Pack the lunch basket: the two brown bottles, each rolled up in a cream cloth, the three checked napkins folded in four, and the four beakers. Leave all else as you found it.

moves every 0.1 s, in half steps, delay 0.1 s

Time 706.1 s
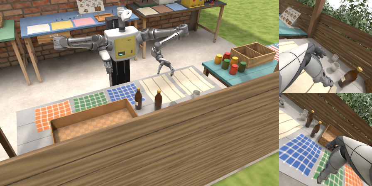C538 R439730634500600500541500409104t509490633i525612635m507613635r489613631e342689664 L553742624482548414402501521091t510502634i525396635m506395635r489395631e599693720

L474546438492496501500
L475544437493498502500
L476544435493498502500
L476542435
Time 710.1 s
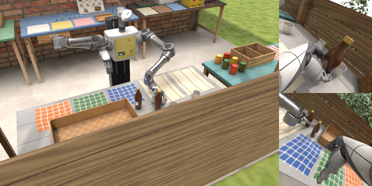C538 R439730634500600500541500409104t509490633i525612635m507613635r489613631e342689664 L539771572483541410402500519053t513485634i525416635m506415635r489417631e568716685

Lt503463491i498521496m500511497r500505499
Lt503465492
Lt503464491i498522495m500513497
L500496503t503464491
Lt503464491
Lt503464491r500505499
L502496501t503464491
Lt503463491
Lt503463491m500512498
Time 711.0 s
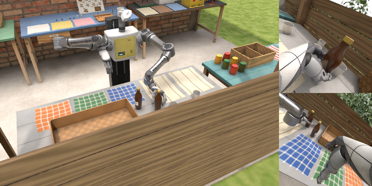C538 R439730634500600500541500409104t509490633i525612635m507613635r489613631e342689664 L539771572483541410402500519052t513485634i525417635m506416635r489417631e568716685

L500496503t503463491i499521496
Lt503463491
L500496503t503463490
Lt502463490
L500496500t502463490
Lt502463490
Lt502463490
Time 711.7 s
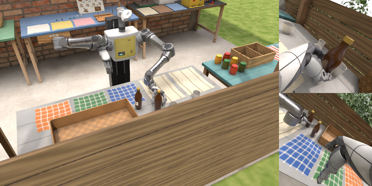C538 R439730634500600500541500409104t509490633i525612635m507613635r489613631e342689664 L539771572483541410402500519052t513485634i525417635m507416635r489417631e567716685

Lt502463491
Lt502463491
Lt502463490
Lt502463490
Lt502463490
Lt502463490
Lt502463490
Lt502463490
Lt502463491
Lt502463491
Lt502463490
Lt502463490
Lt502463490
L500492506t502463490
L499474510499498502500t502463490
L500452516t502463490
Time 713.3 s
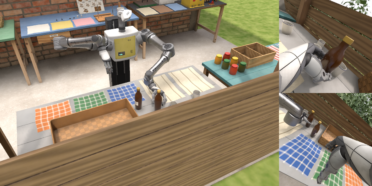C538 R439730634500600500541500409104t509490633i525612635m507613635r489613631e342689664 L538771572483541410402500519052t513485634i525417635m507416635r489417631e568716685

L503430531501500498500t502463491
L505420554505504497500t502463491
L513426574512508492500t502463490
L523440587517510486500t502463490
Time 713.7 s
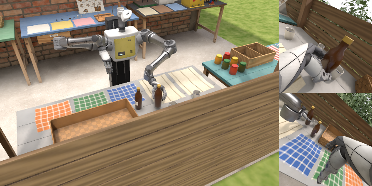C538 R439730634500600500541500409104t509490633i525612635m507613635r489613631e342689664 L539757579483543411402501519052t513485634i525417635m507416635r489417631e575704691

L530456588523514482500t502463491
L531464587525516479500t502463491
L534470584527516481500t502463490
L535476582527516481500t502463490
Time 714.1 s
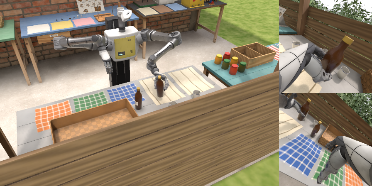C538 R439730634500600500541500409104t509490633i525612635m507613635r489613631e342689664 L545750597482559421405510530052t513485634i525417635m507416635r489417631e586690703

L539480580527516481500t502463490e532446564
L542484580525516479500t502463491
L546486578525516479500t502463491
L550492577527514481500t502463490
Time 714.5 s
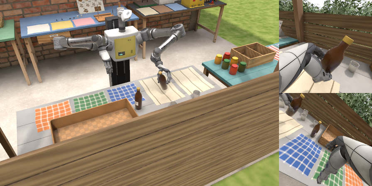C538 R439730634500600500541500409104t509490633i525612635m507613635r489613631e342689664 L552747614483574435411516542052t513485634i525417635m507416635r489417631e593680718

L555496578528514479500t502463490
L556498576528516479500t502463490
L558500577527516481500t502463490i498521495
L559502576527516481500t502463490e523482572
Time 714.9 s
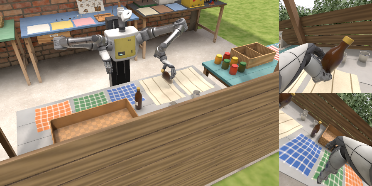C538 R439730634500600500541500409104t509490633i525612635m507613635r489613631e342689664 L564748629489587452418520554052t513485634i525417635m507416635r489417631e599676733

L560504574525516479500t502463491r501504500e520484572
L560506574525514479500t502463491e519490568
L563510574527514481500t501463491e519498568
L566510574527514481500t502463491r500505499e517504567
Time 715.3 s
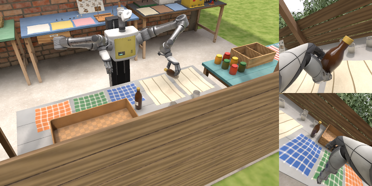C538 R439730634500600500541500409104t509490633i525612635m507613635r489613631e342688664 L576750645498595469428520566052t513485634i525417635m507416636r489417631e603674748

L568514571525514479500t502463491e514506564
L568518571524514481500t502463490e512508560
L569522567525514482500t502463490e510510556
L569524564525514482500t502463490e510512550
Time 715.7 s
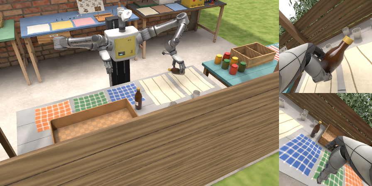C538 R439730634500600500541500409104t509490633i525612635m507613635r489613631e342689664 L591755660509599486438516576052t513485634i525417635m507416635r489418631e606675761

L571526562524514481500t502463491e508516546
L572530561524514481500t502463491e508516541
L572534558523514482500t502463491e507518535
L574536555523512482500t502463491e507516529
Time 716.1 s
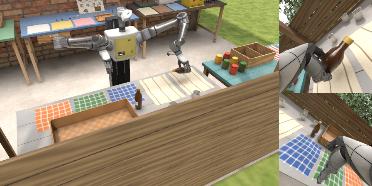C538 R439730634500600500541500409104t509490633i525612635m507613635r489613631e342689664 L607762673521598502448510585052t513485634i525417635m507416635r489418631e608679771

L574538552523512482500t502463491e505516525
L571540549520512483500t502463491e504516519
L559532539516510487500t502463491m499512497
L542522528511506491500t502463491
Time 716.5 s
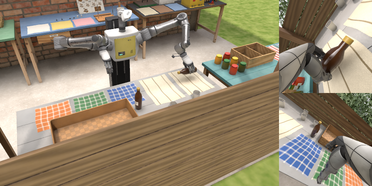C538 R439730634500600500541500409104t509490633i525612635m507613635r489613631e342689664 L622770684533593514456502590052t513485634i525417635m507416635r489418631e609682776

L521510515507504495500t502463491
L503498505503502497500t502463490
Lt502463490
Lt502463491
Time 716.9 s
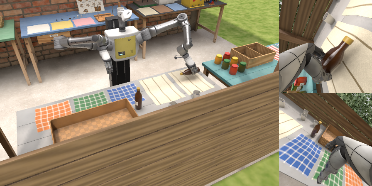C538 R439730634500600500541500409104t509490633i525612635m507613635r489613631e342689664 L627773687536592517458500591052t513485634i525417635m506416635r489418631e609683777

L497494500t502463491
Lt502463491
L496496499t502463491
L494496498t502463491m500512497
Lt502463491
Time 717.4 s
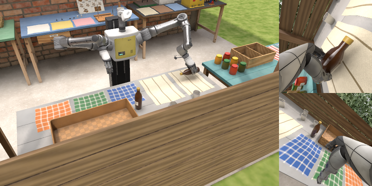C538 R439730634500600500541500409104t509490633i525612635m507613635r489613631e342689664 L627773687536592517458500591052t513485634i525417635m506416635r489418631e609683776

Lt502463491
Lt502463491
Lt502463491
L499502502t502463491
L500514500t502463491
L501526498t502463491
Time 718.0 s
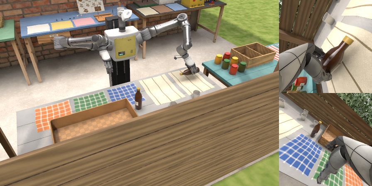C538 R439730634500600500541500409104t509490633i525612635m507613635r489613631e342689664 L627774686536592517458500591052t513485634i525417635m507416635r489418631e609683775

L503532497t502463491
L501526498t502463491
Lt502463490
Lt502463490
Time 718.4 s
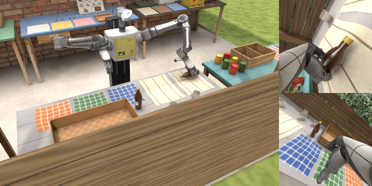C538 R440730634500600500541500409104t509490633i525612635m507613635r489613631e342689664 L627781686536592517458500591052t513485634i525417635m507416635r489418631e610684772

Lt502463491
Lt502463491
L499498502t502463491
L499500502t502463490
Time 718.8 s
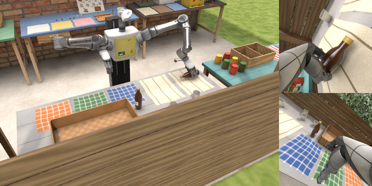C538 R439730634500600500541500409104t509490633i525612635m507613635r489613631e342689664 L627780686537592517458500591052t513485634i525417635m507416635r489418631e610684772

L497502500500502497500t502463490
L497502500t502463490
L496502502t502463491
L497502500t502463491
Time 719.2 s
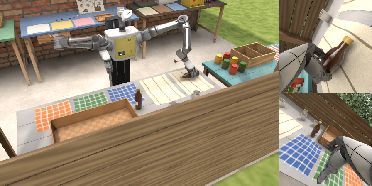C538 R439730634500600500541500409104t509490633i525612635m507613635r489613631e342689664 L628782686538591517459500591052t513485634i525417635m507416635r489418631e610685771

L497502500t502463490
L499504502t502463490r500504500
L497506503t502463490
L499496502t502463491
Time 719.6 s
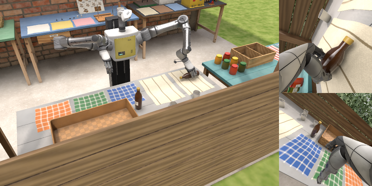C538 R439730634500600500541500409104t509490633i525612635m507613635r489613631e342689664 L627783686538591516459501591052t513485634i525418635m507416635r489418631e610685770

Lt502463491
Lt502463491r500505499
Lt502463491
Lt502463491
Lt502463490
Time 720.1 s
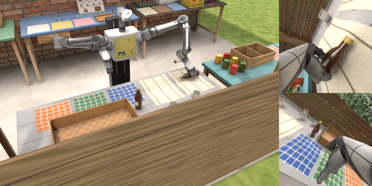C538 R439730634500600500541500409104t509490633i525612635m507613635r489613631e342689664 L627783686538591517459500591052t513485634i525417635m507416635r489418631e610685771

L499498502t501473495i498515497m500508498r500503500
Lt500492499i499504499m500503499r500501500
Lt500501500i500499500m500499500r500499500
hold
Li500499500m500499500r500499500
Lt500499500i500499500m500499500r500499500
Lt500502500i500497500m500496500r500496500
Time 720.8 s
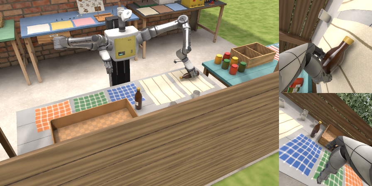C538 R439730634500600500541500409104t509490633i525612635m507613635r489613631e342689664 L627782686538591517459500591057t512488634i525415635m507414635r489416631e610685771

Lt499505500i500493500m500494500r500493500
Lt499507500i500491500m500491500r500490500
Lt499507500i500490500m500490500r500490500
Lt499507500i500490500m500489500r500489500
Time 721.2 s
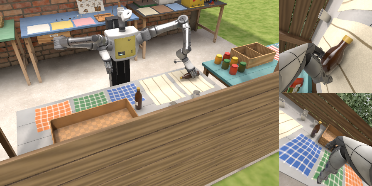C538 R439730634500600500541500409104t509490633i525612635m507613635r489613631e342689664 L627782686538591517459500591073t511494634i525405635m507405635r489406631e610685771

Lt499508500i500491500m500490500r500490500
Lt499505500m500495500
hold
hold
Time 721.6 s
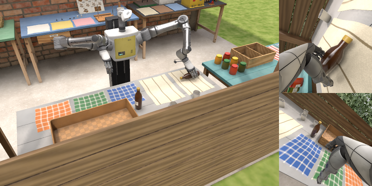C538 R439730634500600500541500409104t509490633i525612635m507613635r489613631e342689664 L627782686538591517459500591089t510502634i525397636m507396635r489396631e610685771

hold
L494476500
L487452497
L477426493
L469412490500498503500
